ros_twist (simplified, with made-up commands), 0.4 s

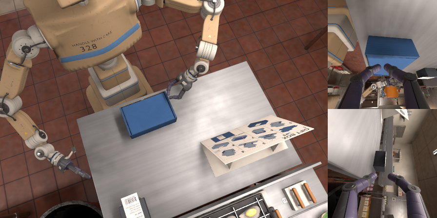R 558 -353 895, 85 52 -9, 7 5 100, 25, tips 0 -21 146, 0 21 146. L 410 184 942, -1 -65 -76, 100 1 -2, 5, tips 0 11 146, 0 -10 147. Base. Camera 783 -83 2081, -27 17 -95, 50 87 1

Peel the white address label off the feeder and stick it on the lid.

right_twist: {linear: {x: -0.003, y: -0.002, z: 0.001}, angular: {x: 0.00, y: 0.00, z: 0.00}}
right_gripper: {position: 0.025}
right_thumb: {thumb_x: 0.000, thumb_y: 0.000, thumb_z: 0.000}
right_index: {index_x: 0.000, index_y: 0.000, index_z: 0.000}
left_twist: {linear: {x: -0.003, y: -0.002, z: 0.002}, angular: {x: 0.01, y: 0.00, z: 0.00}}
left_gripper: {position: 0.005}
left_thumb: {thumb_x: 0.000, thumb_y: 0.000, thumb_z: 0.000}
left_index: {index_x: 0.000, index_y: 0.000, index_z: 0.000}
cmd_vel: {linear: {x: 0.057, y: 0.022}, angular: {z: 0.111}}
